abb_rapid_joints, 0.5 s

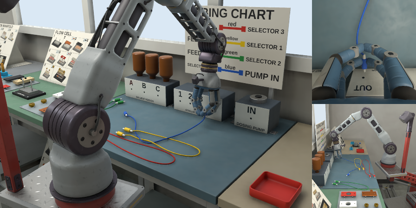R joints 15 33 98 -1 60 -93, 791 -140 55, -18 3 -98, 20 98 0, 0, tips 18 -5 145, 18 5 145, -18 11 144, -18 -11 144. Torso joints 405. Base. Camera -270 -540 512, 82 46 -35, 48 -88 -3
MoveAbsJ [15.1,32.9,98.3,-1.0,59.6,-93.0], vmax, fine, tool0;
g_MoveTo 0.0;
Set_thumb [18.4,-4.8,144.8];
Set_index [18.4,4.6,145.1];
Set_middle [-18.4,11.4,144.0];
Set_ring [-18.4,-10.9,144.1];
Set_torso [405.0];
Set_base [0.0,0.0,0.0];

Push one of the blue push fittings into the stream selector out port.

MoveAbsJ [15.3,34.3,96.1,-1.1,59.9,-93.7], vmax, fine, tool0;
Set_thumb [18.4,17.9,130.0];
Set_index [18.4,-29.1,120.7];
Set_middle [-18.4,-21.2,124.0];
Set_ring [-18.4,21.0,125.0];
Set_base [0.0,0.3,0.0];
